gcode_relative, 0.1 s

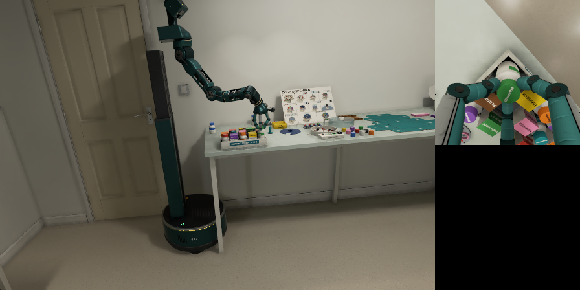R 529 -278 966, 0 0 -100, -98 -22 0, 28, tips 0 -21 152, 21 12 152, -19 11 152. Base. Camera 169 -1840 1396, 4 95 -31, 99 -7 -9

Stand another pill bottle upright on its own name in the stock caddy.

G91 G1 X0.1 Y0.0 Z-7.2 A0.0 B0.0 C0.0 S13.6
